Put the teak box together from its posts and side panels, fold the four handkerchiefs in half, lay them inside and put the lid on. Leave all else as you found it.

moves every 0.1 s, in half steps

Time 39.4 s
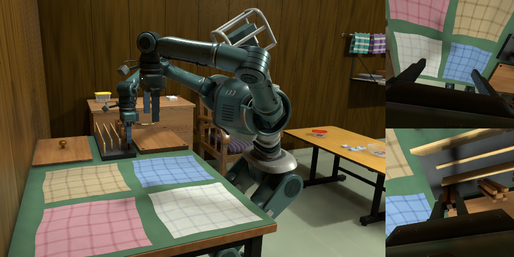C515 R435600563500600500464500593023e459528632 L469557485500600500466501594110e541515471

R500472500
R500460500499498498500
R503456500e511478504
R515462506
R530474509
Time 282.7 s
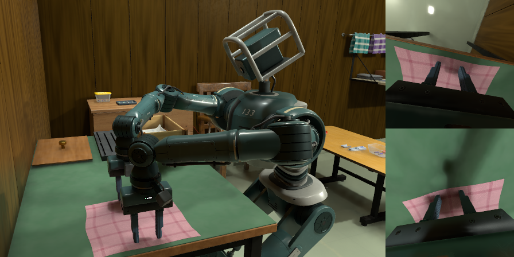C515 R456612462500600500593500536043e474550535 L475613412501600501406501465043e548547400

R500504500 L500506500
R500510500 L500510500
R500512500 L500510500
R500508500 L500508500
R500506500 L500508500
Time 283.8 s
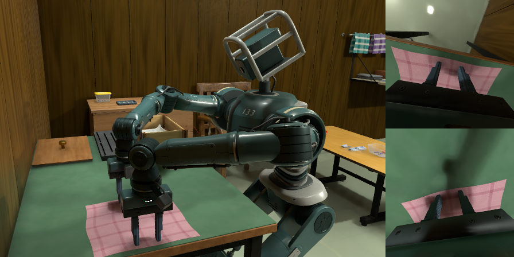C515 R456614462500600500594500535040e474551535 L475615412500600500407500464040e548548400

hold
hold
R500508500500500500495 L502506499500500500495
hold
R500508500500500500495 L502508499502500499496
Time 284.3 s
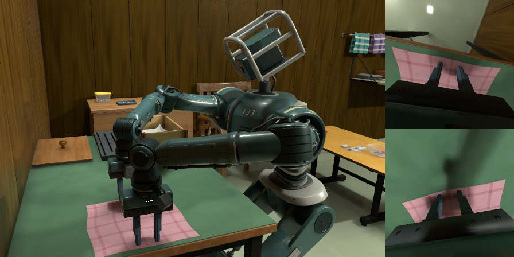C515 R456614462500600500594500535031e474551535 L475615412500600500407500464032e548548400

hold
R499506498502500499496 L500508500499500498495
hold
R500508500500500500495 L500508500502500499496
hold
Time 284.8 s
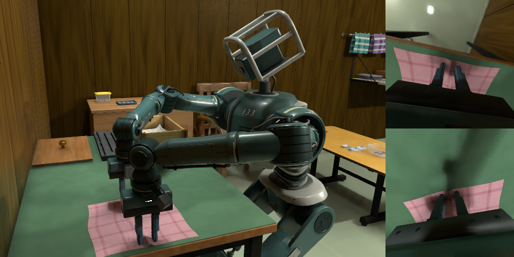C515 R456614462500600500594500535023e474551534 L475615412500600500407500464024e548548400

R500508500500500500496 L502508499502500499495
hold
R500508500500500500494 L502508499500500500495
hold
R499506498500500500496 L500508500500500497496
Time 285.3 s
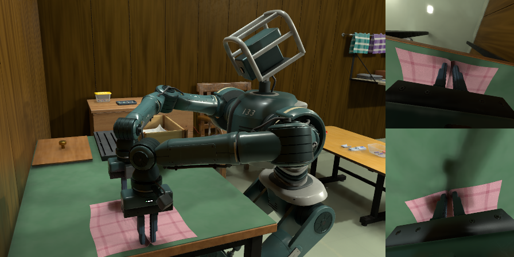C515 R456614462500600500594500535011e474551535 L475615412500600500407500464012e548548400

hold
R499508498500500497497 L500508500500500500497
hold
R500508500500500500497 L502508499502500499497
hold
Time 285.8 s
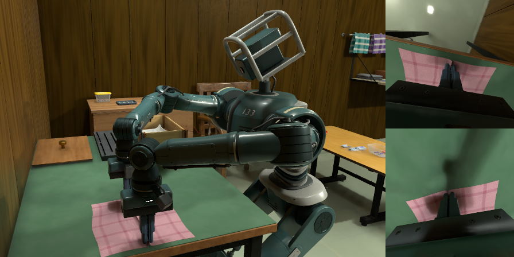C515 R456614462500600500594500535002e474551534 L475615412500600500407500464002e548548400

hold
hold
hold
R497506500
hold
R497508500
hold
hold
hold
hold
hold
L502510499
hold
L502508499
hold
hold
hold
R497506500
hold
R497508500
hold
hold
hold
L502510499
hold
R497506500
L502508499
R497508500
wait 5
L502510499
hold
R497506500 L502508499
hold
R497508500
hold
hold
hold
L502510499
hold
L502508499
hold
hold
hold
R497506500
hold
R497508500 L502510499
hold
L502508499
hold
hold
R497504500 L502506499
R497500500 L502502499
R499492498 L502492499
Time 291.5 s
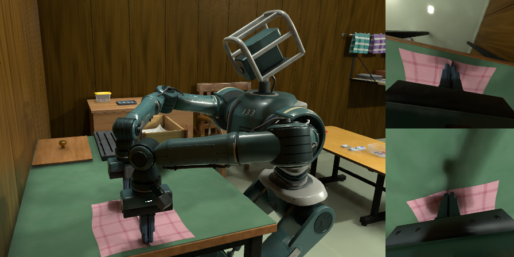C515 R456613462500600500594499535002e474551535 L475615412501600501407501464002e548548400

R500482500 L503482500
R503472500 L501472502
R501464502 L501466502
R501460502 L503460500
R503458500 L504456502
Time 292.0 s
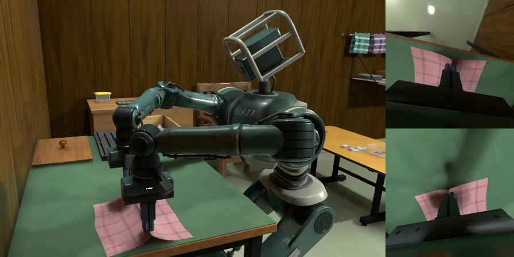C515 R456605463500600500594500535002e475547535 L476606412501600501407501464002e549546400

R503456500 L504458502
R504456502 L503456500
R503456500 L503456500
R503458500 L501456502
R503458500 L501458502
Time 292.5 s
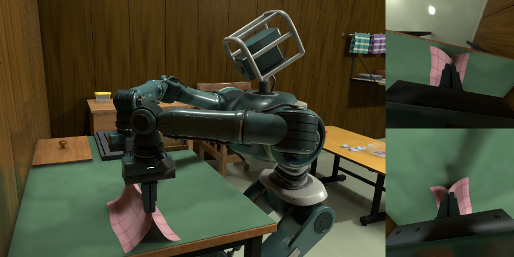C515 R457593463500600500594500535002e477542535 L477594413501600501407501464002e550542401

R504458502 L504458502
R504458502 L504458502e503478507
R504458505 L504458505
R505460509 L506460508
R507460512 L507462512500502500500
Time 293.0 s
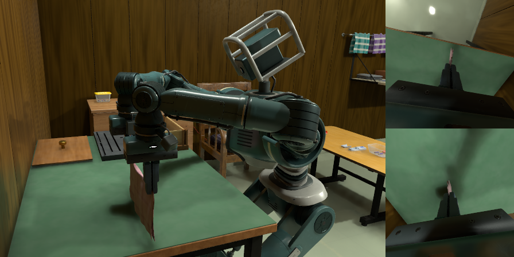C515 R458581464500600500594500535002e479537535 L478583414501600501407501464002e551537402

R510464515 L510464515
R511468520 L511468520
R513470526 L513470526
R513470528 L514470530
R514472530 L514472530
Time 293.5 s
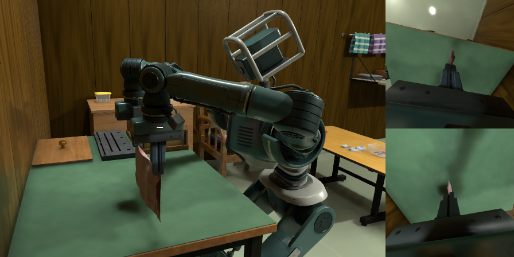C515 R461573471500600500594500535002e478531542 L481574420500600501406501465002e553534404

R515472529 L515474529
R515472529 L517472530
R515472531 L515472531
R515474531 L514474530
R514474530 L514474530
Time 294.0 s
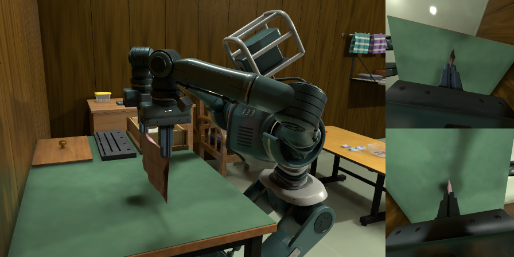C515 R466565479500600500594500535002e477525551 L485567429500600501406501465002e554530405

R514474527e504480527 L514474527
R513476526e505480525 L514476527
R509480521 L512482521
R508486517 L508486517
R506490511 L504490512
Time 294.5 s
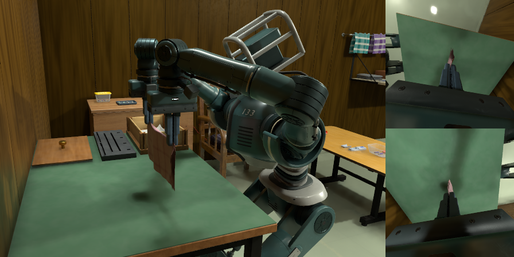C515 R468560484500600500594500535002e478521557 L488562434500600501406501465002e554527406

R502494506 L503494507
R501498502
hold
R500500500
hold
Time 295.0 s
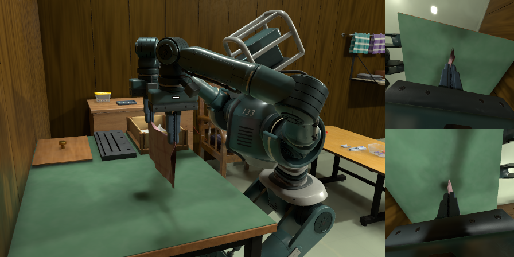C515 R469559485500600500594500535002e478521558 L488561435500600501406501465002e554527407

hold
hold
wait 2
B500499500
B499496500
B498491500
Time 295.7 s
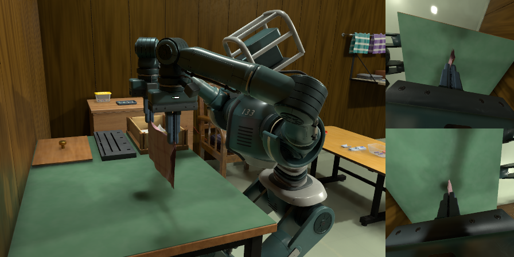C515 R469559486500600501594500535002e478521558 L488561436500600501406501465002e554527407

R500500503499500498500 B497485500
B496481501
B494477501
B493473501
B493469500
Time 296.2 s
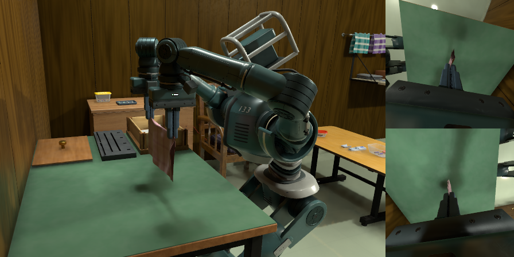C515 R467559498501600500593499536002e476521570 L487561448500600501407501464002e553527418

B493467501
R500500500 B492466501
B492464501
B492463501
B492463501
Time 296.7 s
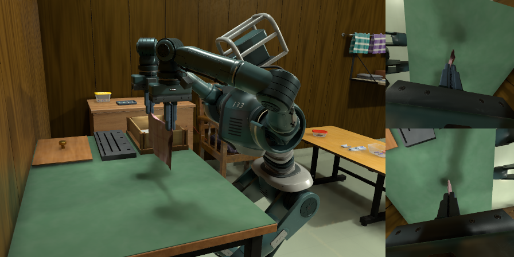C515 R464559518501600500593499536002e473521589 L484561468500600501407501464002e551527438

B491464501
B492466501
B492468501
B493470500
B494473500
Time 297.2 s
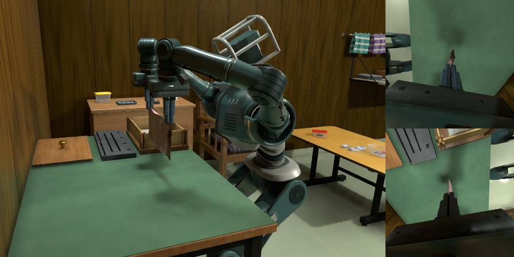C515 R462559534501600500593499536002e471521607 L483561484500600501407501464002e549527456

B495477501
B496482501
B497487500
B498492500
B499496500
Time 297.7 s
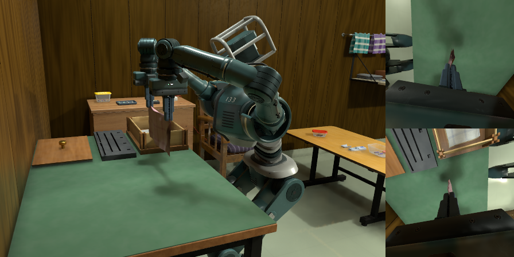C515 R461559543501600500593499536002e469521616 L481561494500600501407501464002e548527465

hold
hold
R498500504 L498500504
R498500510 L498500510
R495500519 L495500519
R491500528 L491500528
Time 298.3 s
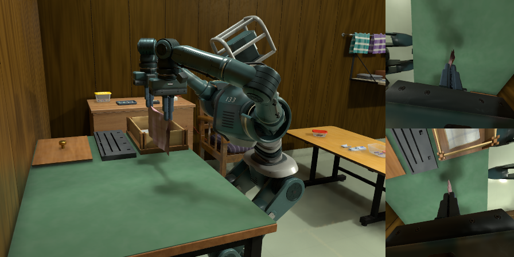C515 R461559545501600500593499536002e469521619 L481561495500600501407501464002e546526466

R489498537 L489498537
R487498547 L487498547
R486498555 L484498554
R484498557 L483498558
R484498559 L481498559
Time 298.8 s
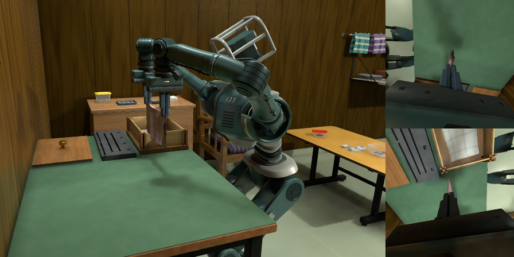C515 R457559558500600500593500536002e466521631 L477560508500600501407501464002e539523472

R484500559 L483500558e471480534
R484500559 L483500558
R482498561e503502554 L484498559
R482498561 L483498558
R484498559 L483498558
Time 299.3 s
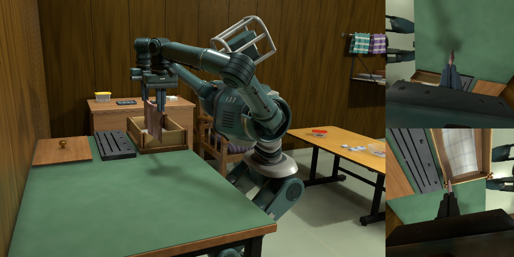C515 R452559575500600500593500536002e466523646 L472560524500600501407500464002e531519481

R483500558 L483498558
R483500558 L481498559
R482498561 L482500561498500501500
R484498559 L483500558
R484498559 L483498558
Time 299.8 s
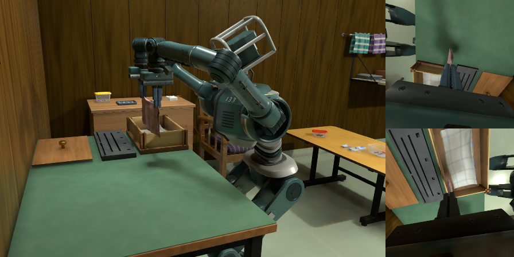C515 R447558590500600500593500536002e467527659 L467560540500600500407500464002e523517492

R484500559e515508544 L483498558e476490550
R481500559e522498544 L483498558
R481498559e523498541 L481498559
R480500558 L478502559
R478502559 L477502557
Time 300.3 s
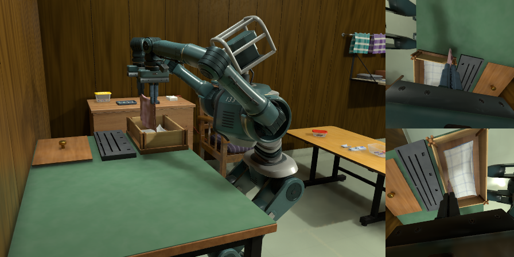C515 R442558606500600500593500536002e471529671 L461559556500600500407500464002e516516506

R478502559e519506533 L480500558
R478500559e524500532 L480502558
R478500559501500502500 L480502558
R480502558 L478502556
R480506555 L479506553
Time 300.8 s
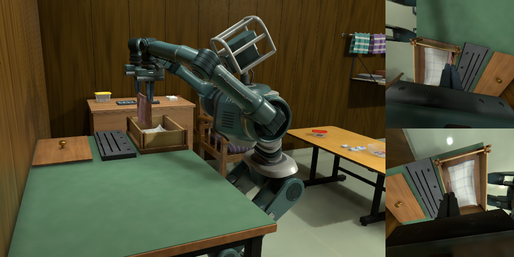C515 R436559622500600500593500536002e476532680 L455560572500600500407500464002e510518522

R482512548e515510524 L482512548
R487530531e515506521 L488528533
R494544515e509512518 L493546513
R498552504e504516515 L497554503
R500552500e500520513 L499550498
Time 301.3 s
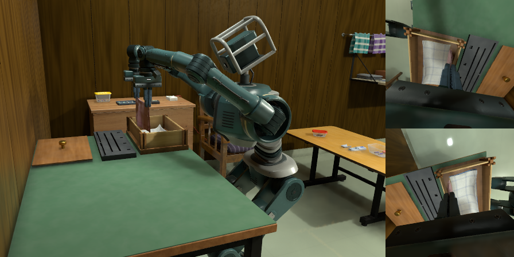C515 R433567629500600500593500536002e478535685 L452569579500600500407500464002e506523527

R502542499 L502542499
R500532500 L500534500
R500522500 L500522500
R500514500 L500512500
R500506500 L499504498
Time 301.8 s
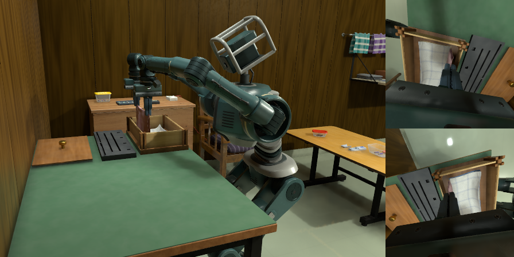C515 R433576629500600500593500536002e478539687 L453576579499600500407500464002e505525525

hold
L500500500
hold
hold
hold
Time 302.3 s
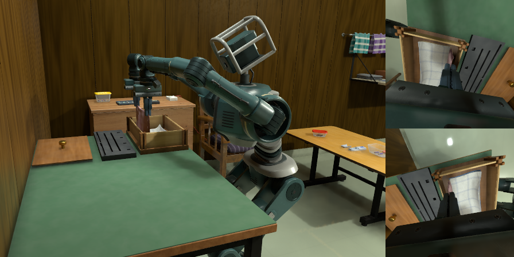C515 R433576629500600500593500536002e478539687 L452577579500600500407500464002e504525525

hold
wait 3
R500502500 L500502500
R500504500 L500506500
R500510503 L502512499499500498500
R501514502 L503514500
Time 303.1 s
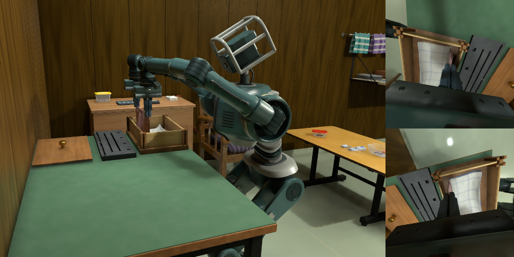C515 R433577629500600500593500536002e478539687 L453578579500600500407500464002e504525525

R505516503 L507516502
R511514504 L511514504
R516512507 L515512506
R519512508 L521510506
R519510508 L521510506
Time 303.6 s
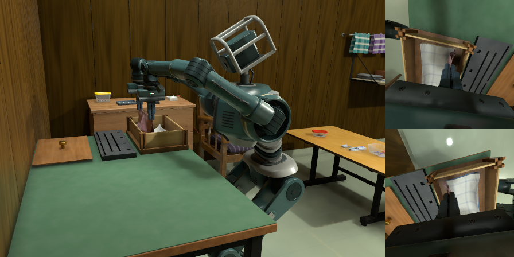C515 R437581631500600500593500536002e479542690 L457582581500600500407500464002e504525523

R519508508 L521510506
R519510508 L518510506
R519512508498500501500 L518512506498500501500
R518514506 L518514506
R518514506498500504500 L518514506500500503500
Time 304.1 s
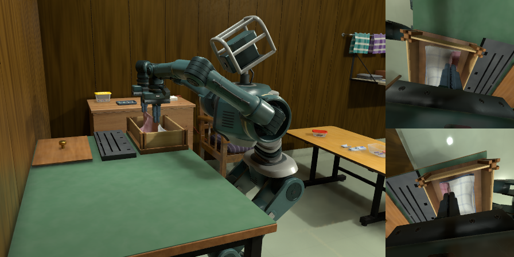C515 R442584633499600499593501536002e482546694 L462585582499600499407499464002e505524522

R515514506 L517514505498500504500
R516514507500502503500 L517514505498500504500e508488501
R516514507500502503500 L516516507
R516514507498500504500 L517516505500500503500
R517514505 L517516505498500504500
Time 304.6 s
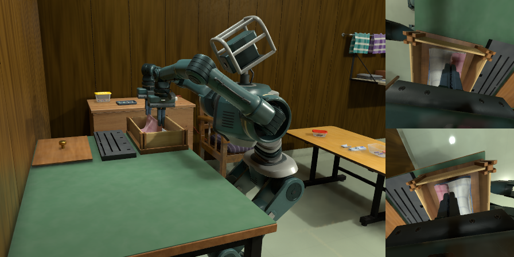C515 R446588635495600498593505536002e486551698 L466589584495600498407495464002e506522522

R517514505500500503500 L517514505498500504500
R516514507498500504500 L518514506497500503500
R516514507 L518514506497500503500
R516516507500500503500 L516514507498500504500
R515516506500500503500 L517516505
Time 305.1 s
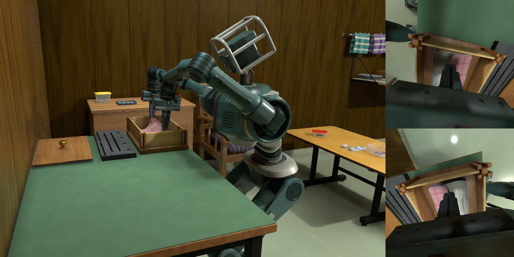C515 R450592636492600497593508536002e490556702 L470593586492600497407492464002e507521523

R515516506498500504500 L515516503500500503500
R515516506498500504500 L514516504498500504500
R515516506498500504500 L515516506498500504500
R515516506498500504500 L515518506498500504500
R515516506 L514518504498500504500
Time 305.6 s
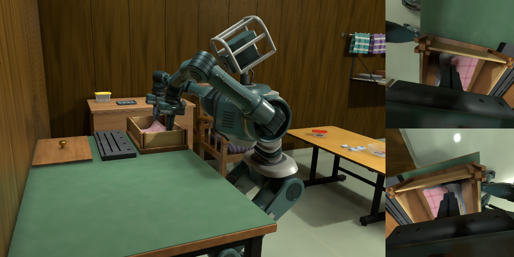C515 R455596638488599495593513535002e494561705 L474598588488599495407487464002e508520524

R515516506500500503500 L515516503498500504500
R515516506499500506500 L515516503498500504500
R515516506 L515516506
R512516506500500503500 L514514504497500503500
R509514505500500503500 L511512504498500504500
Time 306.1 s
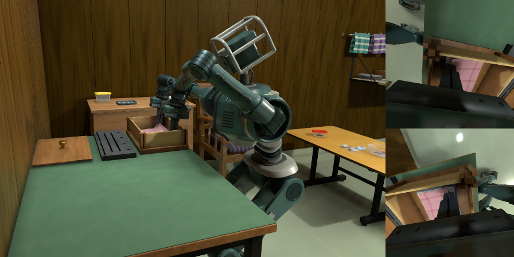C515 R459601639485599494592516535002e499567707 L478602589485599494408484465002e509519526

R508508504 L508510504
R505506503498500501500 L506506501
hold
hold
L500500500
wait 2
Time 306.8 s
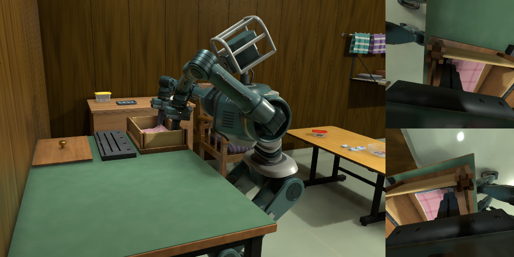C515 R460602640484598493592517535002e501569708 L479603589484599494408483465002e509519527

R500500500500500500516 L500500500500500500516
hold
hold
hold
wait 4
R500492500 L500494500
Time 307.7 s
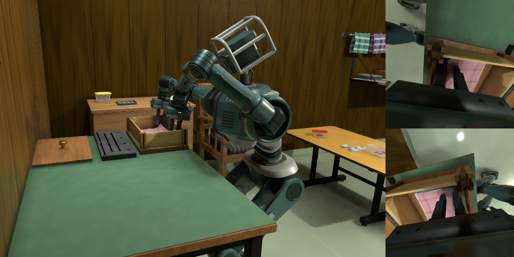C515 R460602640484598493592517535018e501569708 L479603589484599494408483465018e509519527

R499484498502500499500 L499484498
R496472498503500497500 L496470498500500497500
R495460497503500495500 L494458499502500496500
R493448498502500493500 L494448499502500493500
R493440498504500492500 L494440499502500490500
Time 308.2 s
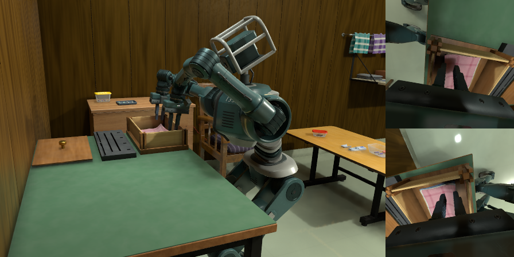C515 R459595639487599495592514536018e496563706 L478596589486599495408485465018e510517525

R495438497505500491500 L495438497504500489500
R495442497504500489504e476450480 L497444493504500489504
R495456491504500492500 L499456480504500492500
R496476485502500496500 L503472462502500496503e515488465
R496490480500500497500 L507484448500500497500
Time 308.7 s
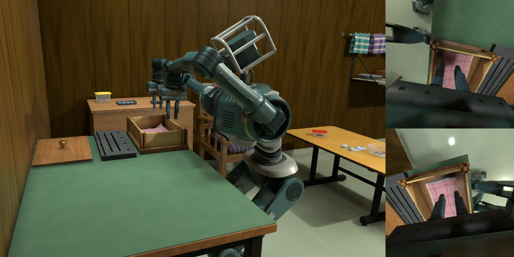C515 R457580637495600499593505536022e490552701 L478581584495600498407495464024e512516518

R495494478500500497504 L507488442
R495496478 L509490438
R495498478 L508490437502500499505
R497498477 L508490437
R497496477500500500504 L508492440499500498500
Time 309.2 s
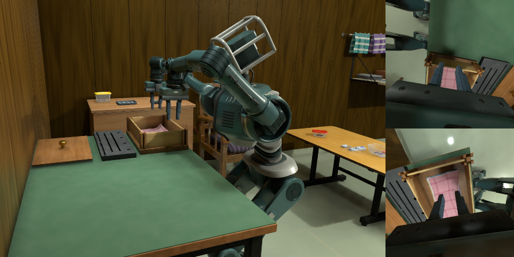C515 R456579631496600499593504536026e487547698 L480578568496600499407496464029e518515503

R496496480 L508492440
R496496480502500499503 L509492438499500498504e531502452
R497496477 L509490438500500497500e533502452
R497496477 L509490438
R495498478499500498500 L508490440
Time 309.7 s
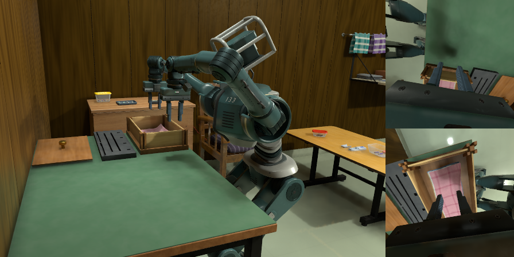C515 R456578625497600500593503536033e483542693 L483575551497600499407497464033e526516490

R495498478499500498504 L508490440500500500505
R497496477 L508490440
R497496477500500500500 L509490438500500497500
R495496478 L509492438
R495496478502500499504 L508492440499500498504e536510465
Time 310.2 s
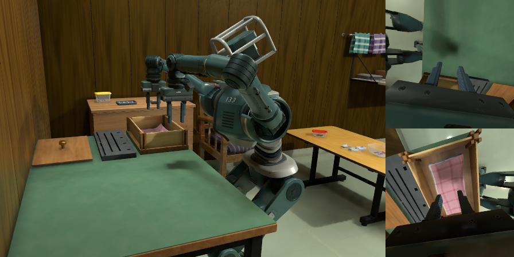C515 R454577619498600500593502536037e480538689 L485573534499600499407498464038e534520478

R497496477 L508490437e538510467
R497498477499500498503 L509488438500500500500e536512468
R495498478499500498500 L508490440502500499500
R496498480 L508492440500500497504
R496496480502500499500e494480479 L507492445
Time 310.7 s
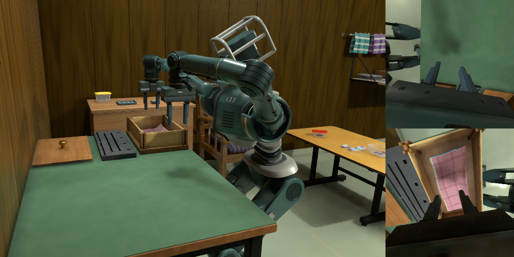C515 R453576614499600500593501536044e477535683 L487571519499600500407499464045e544524469

R496496483 L506494454
R498498488 L504494466
R499500493500500500503 L502496480
L501498492
hold
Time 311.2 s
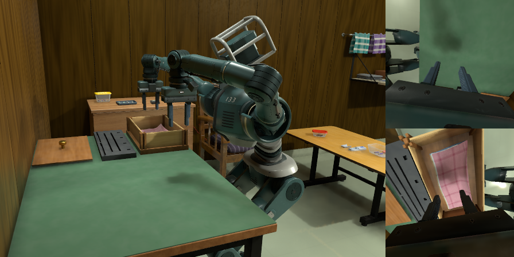C515 R453576610500600501593500536047e476532681 L489569510500600500407500464046e548527466

hold
hold
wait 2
B504501499
B516506497
B530513494
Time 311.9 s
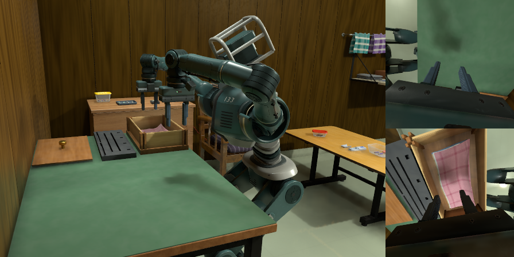C515 R450576608500600500594500535047e474532679 L485569508500600499406499465046e545527464

B539517492
B540517492
B531512493
B516506496
hold
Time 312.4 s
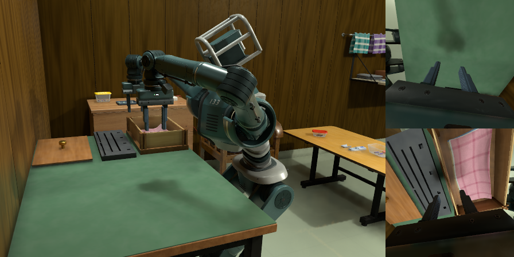C515 R438576599500600501594500533047e463532669 L470570497500600500406500467046e529527452

hold
hold
hold
hold
R497500500500502500500
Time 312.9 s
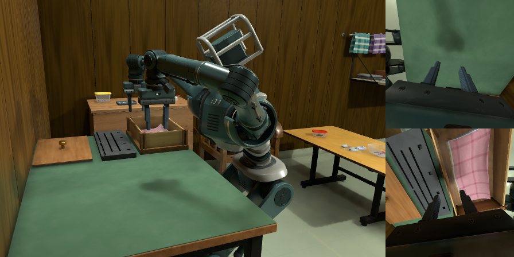C515 R439576599500600501594500533047e463532669 L471569498500600499406500467046e529527452

R492502496498506501500
R487504493498510501500
R480504491497514503500
R470506488496522501500
R463508486494526502500
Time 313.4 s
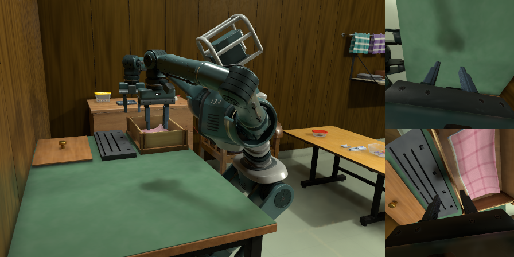C515 R434577597499600498598502522047e462532667 L471569498500600499406500467046e529527452

R462508485495528504500
R463508483495528504500
R462508485494528502500
R461506483493526503503
R461506483494528505500e492492483
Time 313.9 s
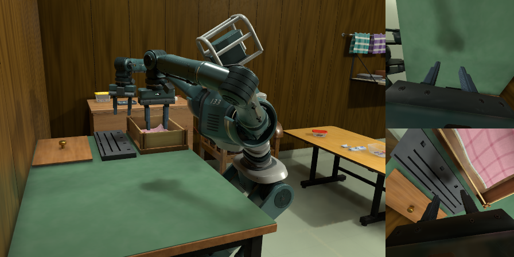C515 R423579593495600493600504496050e459532663 L471569498500600499406500467046e529527452

R462508485495528504500e493492482
R462506485495528504500e491496482
R462508485494528502500e489500483
R462508485493528503500e491496482
R462508485494528505500
